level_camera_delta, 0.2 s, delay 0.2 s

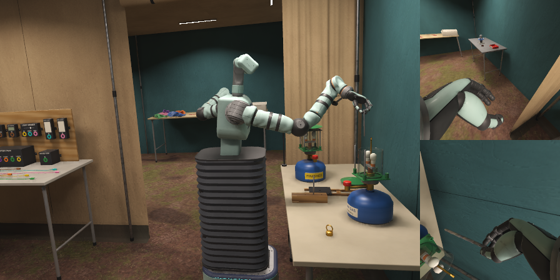R 700 194 1497, -10 64 -76, 99 2 -12, 2, tips 13 32 104, 18 47 104, 3 46 102. L 238 251 2480, 60 74 -31, -26 -19 -95, 30, tips 13 -18 104, 18 -61 105, 3 -60 105. Base. Camera 638, -1 18 98, 100 7 0

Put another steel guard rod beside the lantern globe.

R514576424503538500498t500503499i500499499m500499500 L500501501500500500501t500500500i500500500m500499500 B500500500
